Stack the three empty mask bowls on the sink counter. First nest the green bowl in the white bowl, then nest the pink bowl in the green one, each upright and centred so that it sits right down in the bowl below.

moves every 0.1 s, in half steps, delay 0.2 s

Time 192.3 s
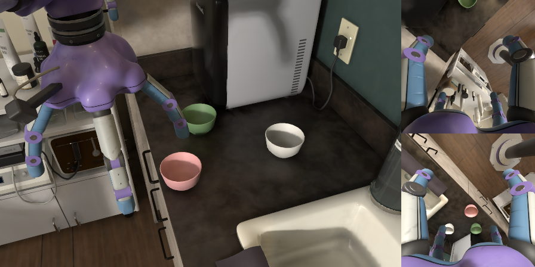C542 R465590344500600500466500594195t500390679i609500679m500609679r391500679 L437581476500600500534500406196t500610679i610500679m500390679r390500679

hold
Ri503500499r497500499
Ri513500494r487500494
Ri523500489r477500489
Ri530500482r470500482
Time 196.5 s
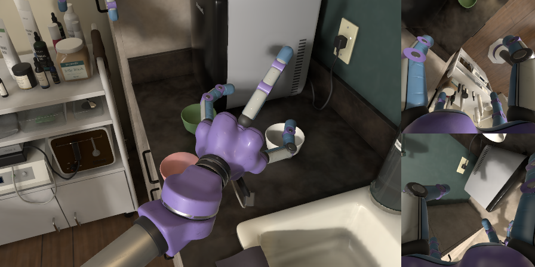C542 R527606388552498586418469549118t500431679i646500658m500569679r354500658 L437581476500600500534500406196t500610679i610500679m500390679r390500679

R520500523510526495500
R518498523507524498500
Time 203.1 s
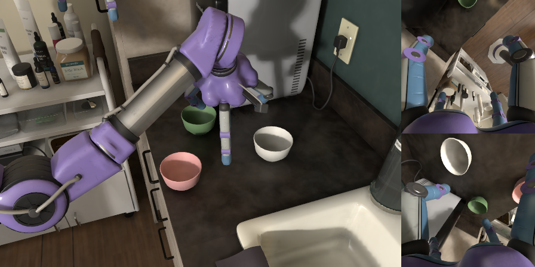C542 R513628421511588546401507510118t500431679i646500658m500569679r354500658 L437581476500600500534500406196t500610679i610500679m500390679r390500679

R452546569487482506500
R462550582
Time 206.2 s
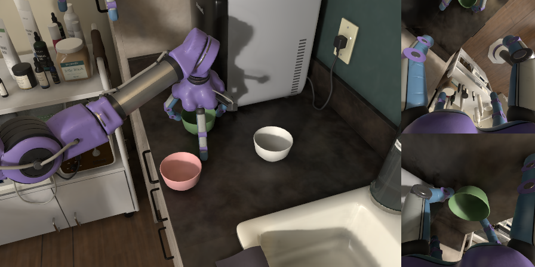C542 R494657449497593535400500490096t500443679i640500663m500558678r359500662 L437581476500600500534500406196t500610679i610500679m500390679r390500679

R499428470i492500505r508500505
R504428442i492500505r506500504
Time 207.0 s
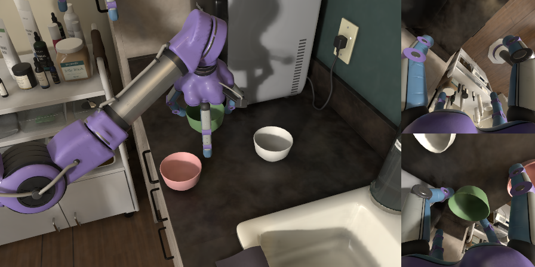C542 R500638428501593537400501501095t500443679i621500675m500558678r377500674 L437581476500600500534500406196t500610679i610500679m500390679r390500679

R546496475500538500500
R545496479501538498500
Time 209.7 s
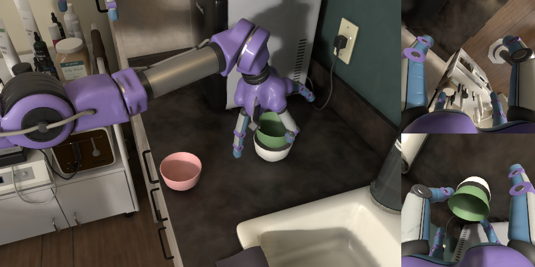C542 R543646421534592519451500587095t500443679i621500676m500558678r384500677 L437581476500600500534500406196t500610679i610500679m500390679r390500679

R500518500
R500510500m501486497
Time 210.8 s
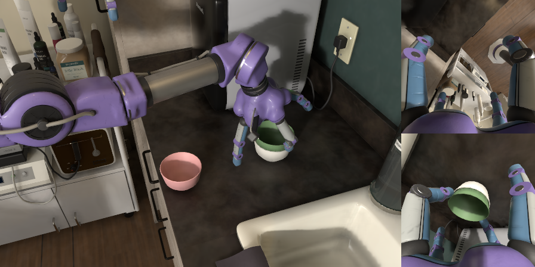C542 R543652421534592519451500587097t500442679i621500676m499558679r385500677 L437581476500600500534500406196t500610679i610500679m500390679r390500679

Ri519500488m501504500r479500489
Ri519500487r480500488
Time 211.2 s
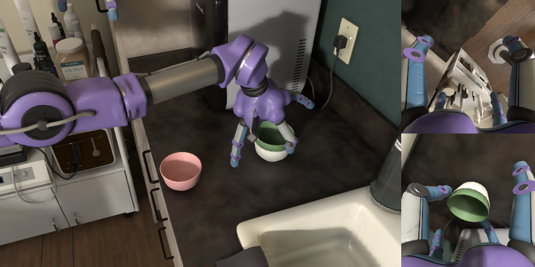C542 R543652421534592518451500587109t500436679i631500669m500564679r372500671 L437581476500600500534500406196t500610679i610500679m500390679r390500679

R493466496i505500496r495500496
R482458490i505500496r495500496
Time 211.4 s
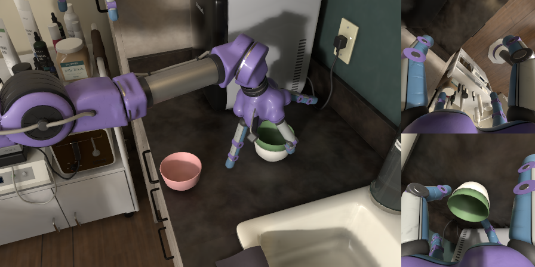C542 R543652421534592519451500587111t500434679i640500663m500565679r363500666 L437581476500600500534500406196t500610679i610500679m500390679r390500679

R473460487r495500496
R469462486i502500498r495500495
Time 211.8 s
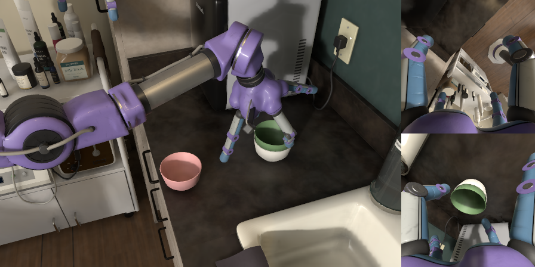C542 R540644419534592519452500587117t500431679i644500659m500568679r358500661 L437581476500600500534500406196t500610679i610500679m500390679r390500679

R433478472i503500497
R422486468
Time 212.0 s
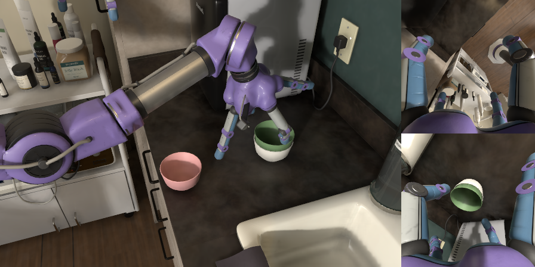C542 R536640417535592519452500587117t500431679i644500660m500568679r358500661 L437581476500600500534500406196t500610679i610500679m500390679r390500679

R411494462499498504500
R402502459
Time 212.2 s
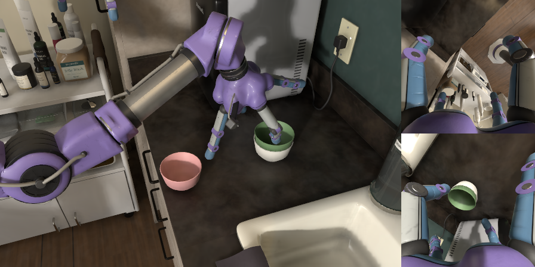C542 R529637414535592519451501587117t500431679i644500660m500568679r358500661 L437581476500600500534500406196t500610679i610500679m500390679r390500679

R396510457499496504500r495500496
R394518457
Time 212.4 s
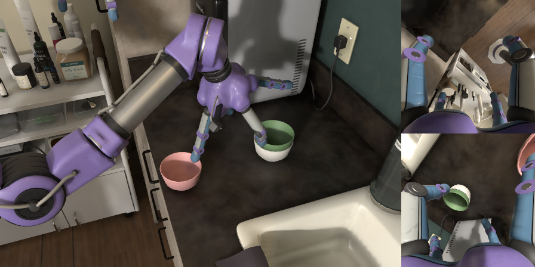C542 R520636411535592519451501587117t500431679i643500660m500568679r357500661 L437581476500600500534500406196t500610679i610500679m500390679r390500679

R396524457r497500497
R400528459
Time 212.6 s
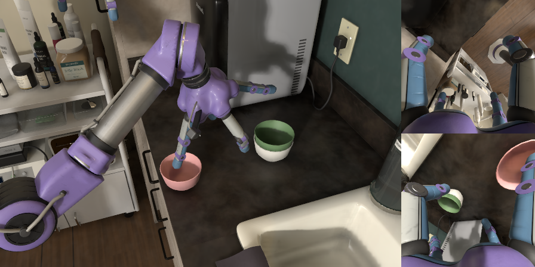C542 R509637406535592519450501587117t500431679i643500660m500568679r356500660 L437581476500600500534500406196t500610679i610500679m500390679r390500679

R407534463500496506500
R422538468
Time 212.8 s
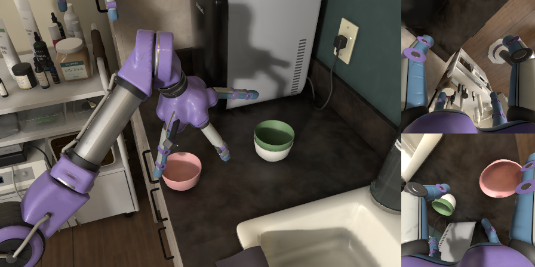C542 R498639402535592519449501586117t500431679i643500660m500568679r354500657 L437581476500600500534500406196t500610679i610500679m500390679r390500679

R447538481499498504500
R471530491
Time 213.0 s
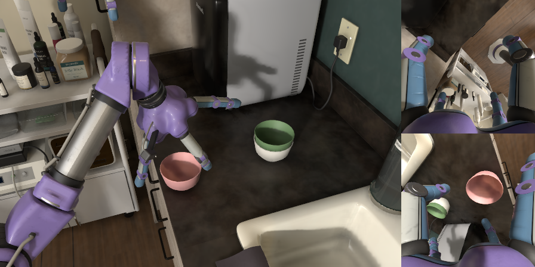C542 R488642398534592520449501586117t500431679i643500660m500568679r354500657 L437581476500600500534500406196t500610679i610500679m500390679r390500679

R490516497
hold
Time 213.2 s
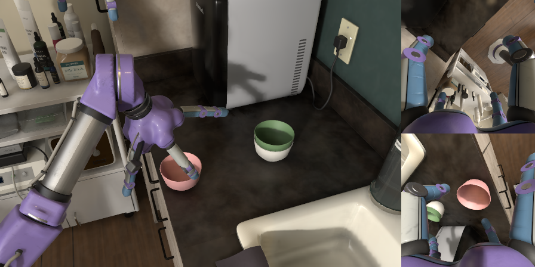C542 R482646395533592520448500586117t500431679i643500660m500568679r354500657 L437581475500600500534500406196t500610679i610500679m500390679r390500679

hold
R501510504
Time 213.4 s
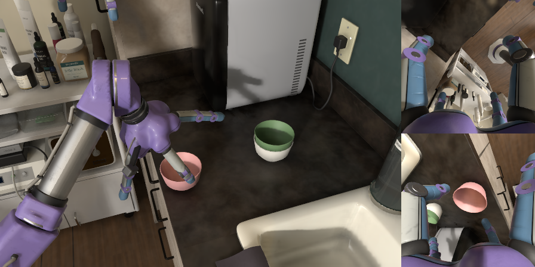C542 R480648395533592520448500585117t500431679i643500660m500568679r354500657 L437581476500600500534500406196t500610679i610500679m500390679r390500679

R503522509
R507534511
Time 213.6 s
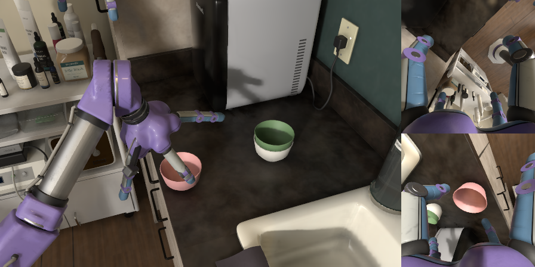C542 R480648395533593520448500585117t500431679i643500660m500568679r354500657 L437581476500600500534500406196t500610679i610500679m500390679r390500679

R509536511t500504500i503500497m500496500
R508530509i502500498m500495500r502500502
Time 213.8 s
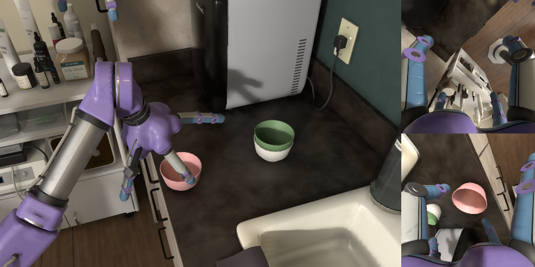C542 R481650396532593519448500585117t500431679i643500660m500568679r354500657 L437581476500600500534500406196t500610679i610500679m500390679r390500679

R506522506i503500497m500497500r500500501
R504512501t500503500i503500497m500495500r501500501
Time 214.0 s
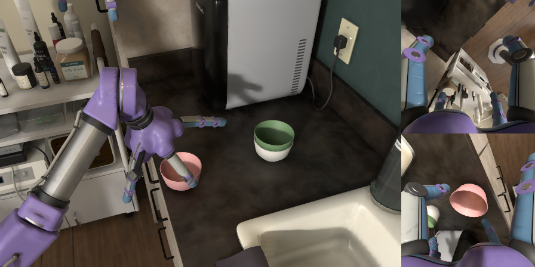C542 R482654397532593519448500585116t500432679i643500660m500567679r354500657 L437581476500600500534500406196t500610679i610500679m500390679r390500679

Rt500501500i505500496m501500500r500500499
R500500500
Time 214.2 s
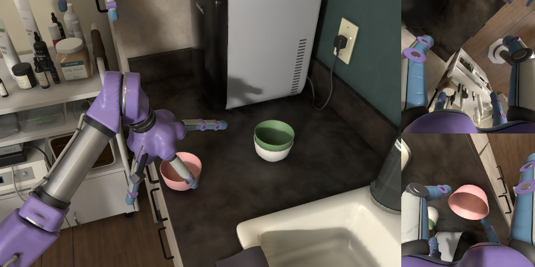C542 R482657397532593519448500585110t500435679i642500661m500564679r354500658 L437581476500600500534500406196t500610679i610500679m500390679r390500679

Ri503500497r496500497
Rm500501500
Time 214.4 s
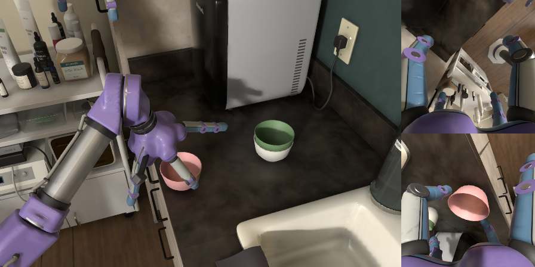C542 R483657397532593519448500585107t500436679i643500660m500563679r356500660 L437581476500600500534500406196t500610679i610500679m500390679r390500679

Rt500511500m500489500r497500497
Rt500503500i499500501m500495500r501500500
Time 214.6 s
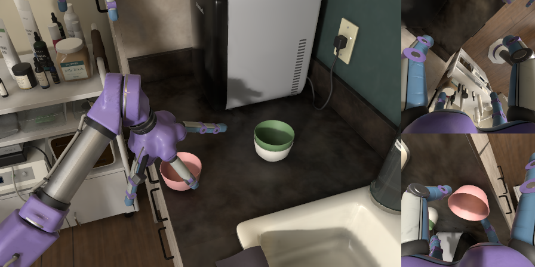C542 R483657398532593519448500585108t500436679i646500657m500564679r357500661 L437581476500600500534500406196t500610679i610500679m500390679r390500679

Rt500503500i501500500r500500501
Rt500502499m500497499
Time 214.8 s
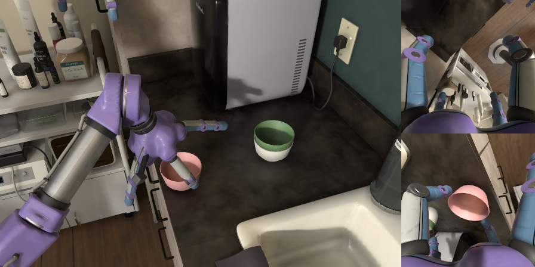C542 R483657398532593519448500585103t500439679i646500658m500562679r354500657 L437581476500600500534500406196t500610679i610500679m500390679r390500679

Rt500507499i497500502m500491499r502500502
Rt500510498i493500506m500486497r507500506
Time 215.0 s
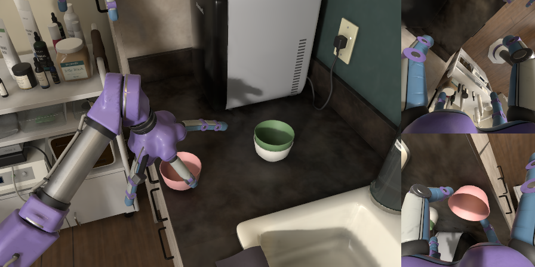C542 R483657398532593520448500585099t500440679i646500657m500559679r355500658 L437581476500600500534500406196t500610679i610500679m500390679r390500679

R500490500t500511498i491500508m499486497r508500506
R500474500i493500506m499485497r508500506
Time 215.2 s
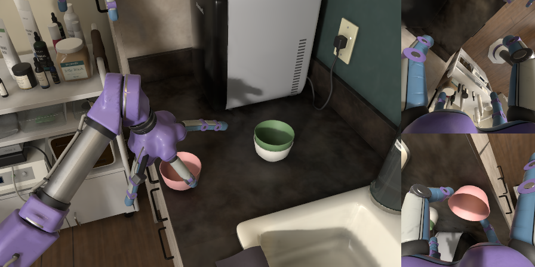C542 R483657398532593519448500585096t500442679i645500659m500558679r355500658 L437581476500600500534500406196t500610679i610500679m500390679r390500679

R513452504i494500504r508500506
R534434513i495500504r508500505
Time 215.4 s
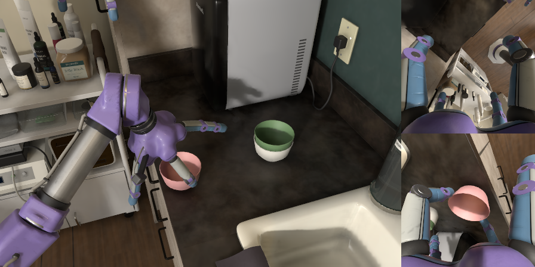C542 R482657398532593519448500585095t500443679i637500665m500557679r360500663 L437581476500600500534500406196t500610679i610500679m500390679r390500679

R558428523500498500500t500510498i497500502m500486497r508500505
R577436529r508500505
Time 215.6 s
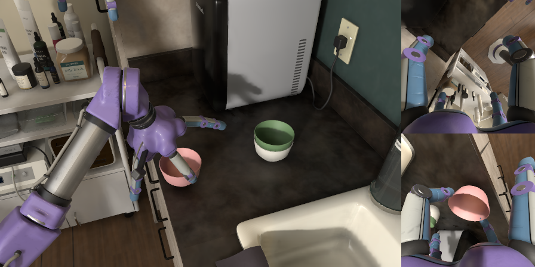C542 R483652398533593520448500585093t500444679i633500669m500556679r365500666 L437581476500600500534500406196t500610679i610500679m500390679r390500679

R590450534500498500500r508500505
R596460536501496498500i499500501r509500505
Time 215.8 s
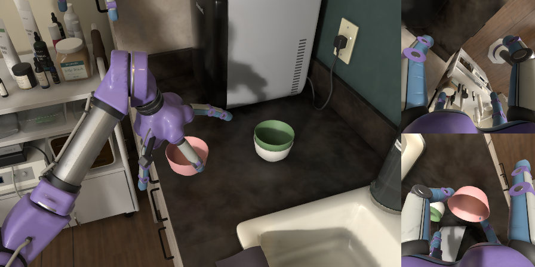C542 R489644400532593520447500585093t500444679i629500671m500556679r370500669 L437581476500600500534500406196t500610679i610500679m500390679r390500679

R599466537i498500501r509500504
R601472537501496496500i499500500r507500503
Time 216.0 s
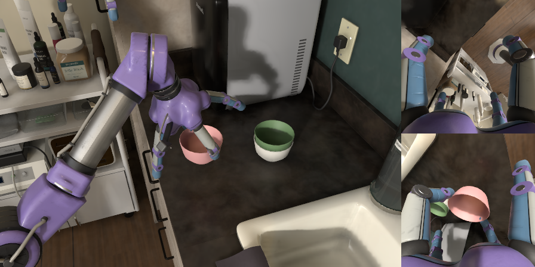C542 R498639404531593520447500585093t500444679i629500671m500556679r375500672 L437581476500600500534500406196t500610679i610500679m500390679r390500679

R601478537
R598482536501498496500
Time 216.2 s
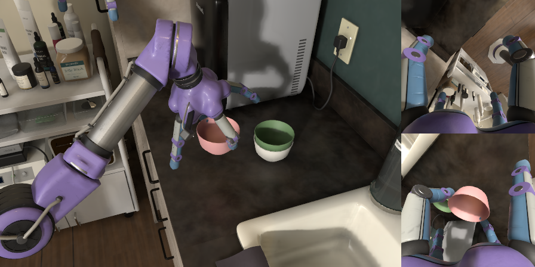C542 R509635407531593520445500584093t500444679i628500672m500556679r381500675 L437581476500600500534500406196t500610679i610500679m500390679r390500679

R588486533502498494500
R575492529502498494500
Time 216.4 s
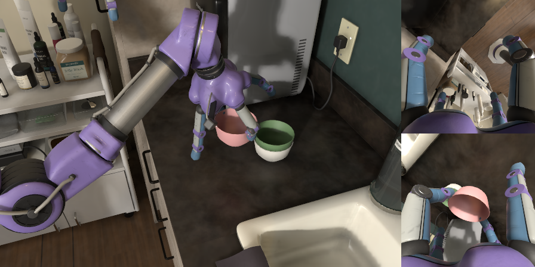C542 R520633412530593521444499583093t500444679i623500675m500556679r384500676 L437581476500600500534500406196t500610679i610500679m500390679r390500679

R566496524
R558500521
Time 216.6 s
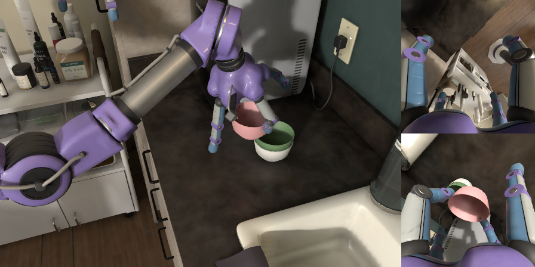C542 R529631415530593522443499582093t500444679i623500675m500556679r384500677 L437581476500600500534500406196t500610679i610500679m500390679r390500679

R547504517501500496500
R534508513
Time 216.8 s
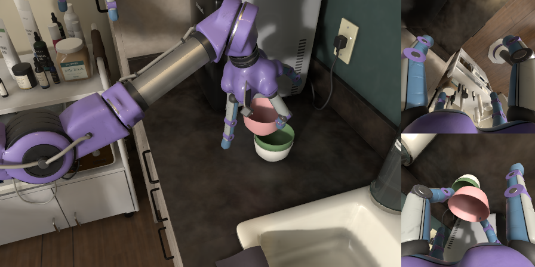C542 R536631418530593522443499582093t500444679i622500675m500556679r384500677 L437581476500600500534500406196t500610679i610500679m500390679r390500679

hold
R505502504
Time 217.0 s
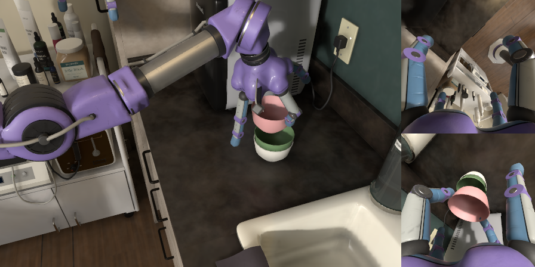C542 R541631420530593522442499582093t500444679i622500675m500556679r384500677 L437581476500600500534500406196t500610679i610500679m500390679r390500679

hold
hold
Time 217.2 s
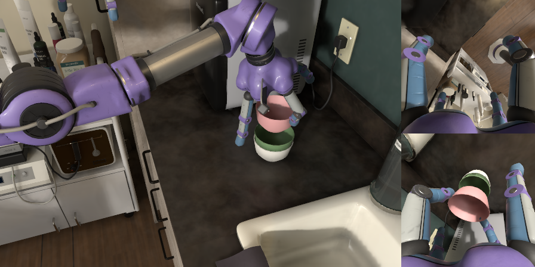C542 R543632421531592523442499582093t500444679i622500675m500556679r384500677 L437581476500600500534500406196t500610679i610500679m500390679r390500679

hold
hold
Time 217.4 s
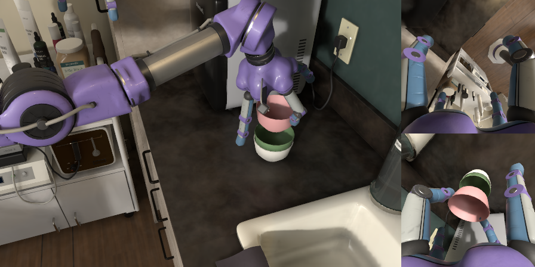C542 R543632421532592523443500582093t500444679i622500675m500556679r384500677 L437581476500600500534500406196t500610679i610500679m500390679r390500679

R500514500501502498500
R500530500500504500500
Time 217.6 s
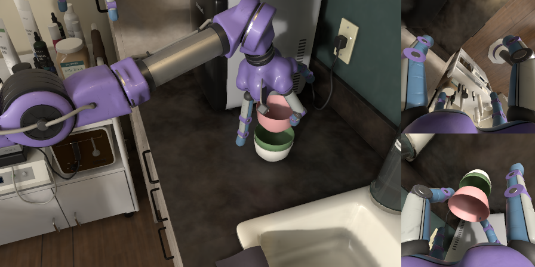C542 R543632421532592523443500582093t500444679i622500675m500556679r384500677 L437581476500600500534500406196t500610679i610500679m500390679r390500679

R501548498500508500500
R503552499500512500500
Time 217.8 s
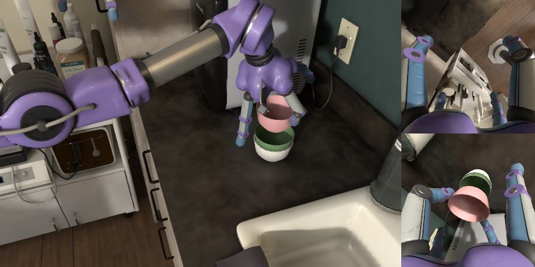C542 R543633421532592523443500582093t500444679i622500675m500556679r384500677 L437581476500600500534500406196t500610679i610500679m500390679r390500679

R500550500
R502536501
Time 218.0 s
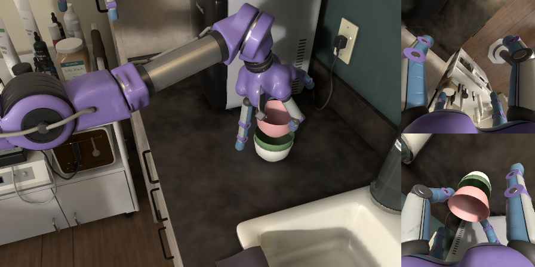C542 R543637421533592522445500584093t500444679i622500675m500556679r384500677 L437581476500600500534500406196t500610679i610500679m500390679r390500679

R500526500
R501520498
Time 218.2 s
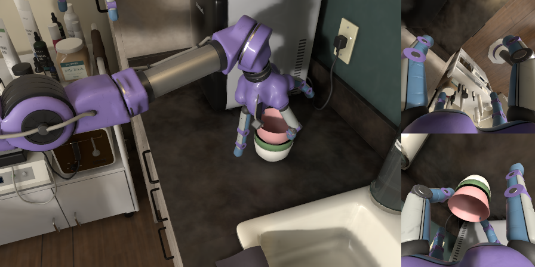C542 R543643421533592521448500586093t500444679i622500675m500556679r384500677 L437581476500600500534500406196t500610679i610500679m500390679r390500679

R500510500
hold
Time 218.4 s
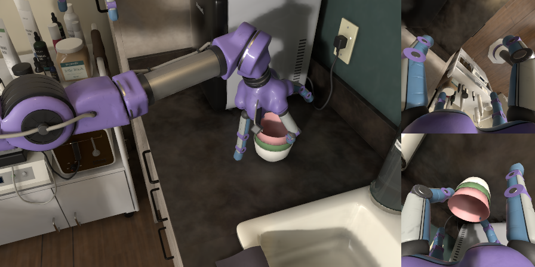C542 R543646421533592520448500585093t500444679i622500675m500556679r384500677 L437581476500600500534500406196t500610679i610500679m500390679r390500679

hold
Rm502486497
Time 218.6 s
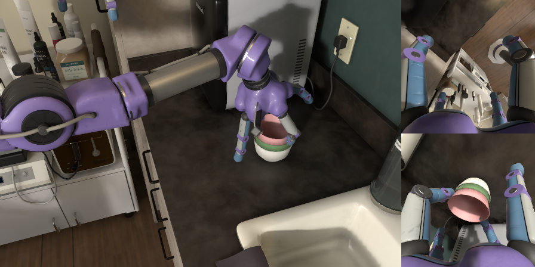C542 R543647421533592521448500585093t500444679i622500675m500556679r384500677 L437581476500600500534500406196t500610679i610500679m500390679r390500679

hold
Rt500505499i503500498m501493499
Rt500501500i501500500m499500500
Rt500498500m499502500
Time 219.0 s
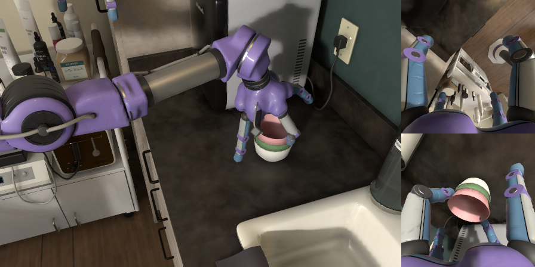C542 R543647421533592521448500586093t500444679i622500675m500556679r384500677 L437581476500600500534500406196t500610679i610500679m500390679r390500679

Rt500496500m500504500
Rt500492500i507500496m500507500r491500496
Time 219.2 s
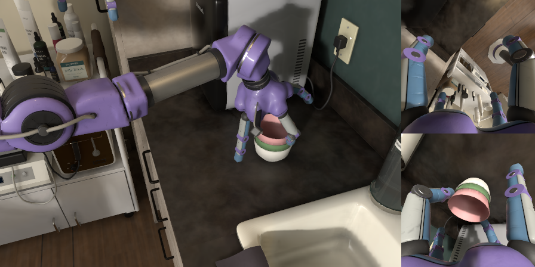C542 R543647421533592521448500586095t500443679i622500675m500558679r384500677 L437581476500600500534500406196t500610679i610500679m500390679r390500679

Ri513500492r481500490
Ri515500489m500504500r480500488
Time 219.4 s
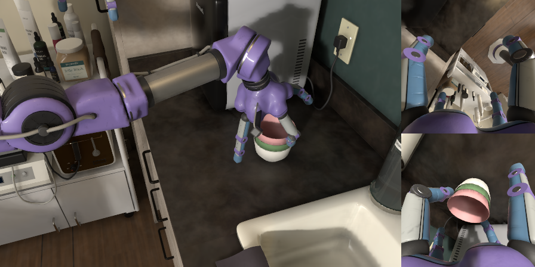C542 R543648420533592520448500586100t500441679i623500675m500560679r384500677 L437581476500600500534500406196t500610679i610500679m500390679r390500679

Rt500499500i510500493r484500489
R498492499t500489500m500511500r488500491
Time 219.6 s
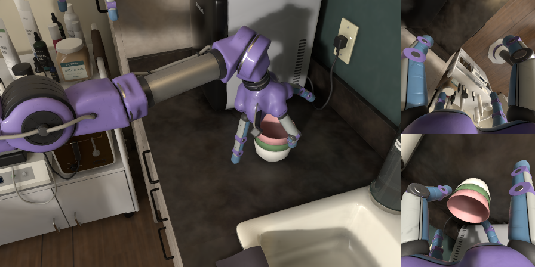C542 R543647420533592520448500585109t500436679i632500669m500564679r371500670 L437581476500600500534500406196t500610679i610500679m500390679r390500679

R493478496t500480500i512500490m500520500r491500493
R482462490i510500492
